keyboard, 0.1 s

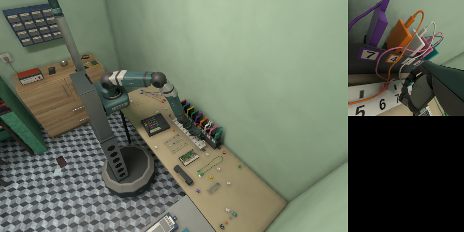R 188 1190 897, 0 100 0, 98 0 -18, 0, tips 18 38 107, 20 51 108, 6 45 64. Base. Camera 1249, 1 73 69, 100 -1 0

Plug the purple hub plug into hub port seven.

> a2 r12 s8 e1
